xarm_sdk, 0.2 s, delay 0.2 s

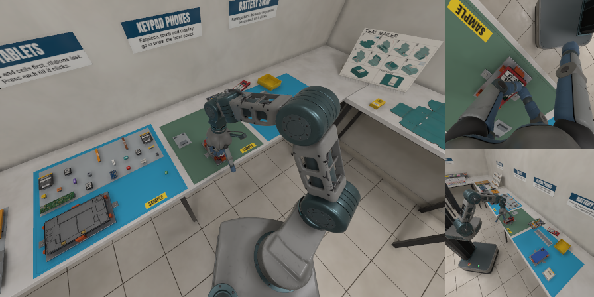R 445 232 63, 0 0 -100, -64 77 0, 0, tips 0 -6 157, 109 0 151, 0 8 158, -98 0 156. Base. Camera 13 171 689, 59 6 -81, 11 -99 0
arm.set_servo_cartesian([445.0, 232.0, 62.9, 180.0, -0.1, -140.1])
arm.set_gripper_position(0)
arm.move_thumb(0.0, -6.3, 157.4)
arm.move_index(108.6, 0.0, 150.5)
arm.move_middle(0.0, 7.9, 158.1)
arm.move_ring(-97.9, 0.0, 155.8)
base.move(0.0, 0.0, 0.0)

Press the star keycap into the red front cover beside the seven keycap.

arm.set_servo_cartesian([445.0, 231.8, 54.3, 180.0, -0.1, -140.2])
arm.move_thumb(0.0, 13.4, 144.5)
arm.move_index(109.1, 0.0, 150.5)
arm.move_middle(0.0, -23.1, 135.9)
arm.move_ring(-97.6, 0.0, 156.0)
